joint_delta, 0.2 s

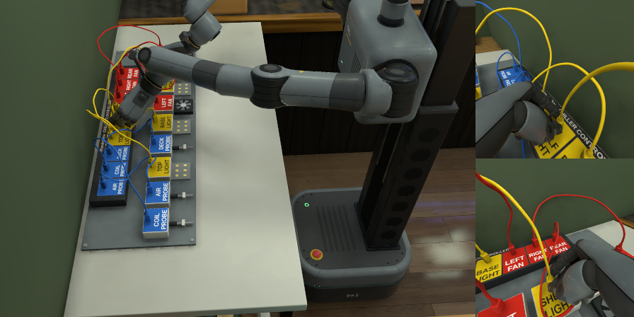R joints 102 66 -111 94 -117 38 -54, 672 -167 61, 34 49 -80, 74 -66 -9, 0, tips 15 43 122, 25 63 126, 6 46 121, -14 43 56. L joints 92 16 -89 36 -122 66 -46, 791 13 61, 56 -27 -78, -34 -94 8, 0, tips 16 -42 123, 25 -63 127, 6 -43 120, -14 -43 56. Torso joints 562. Base. Camera 508 1087 1040, -4 -67 -74, -100 6 0

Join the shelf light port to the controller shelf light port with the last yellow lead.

R504467496497481561590500t510544469i497466483m500485489r500500501 L493444508412504512496500t510454467i497537482m500515488r500500500 T498 B500500500
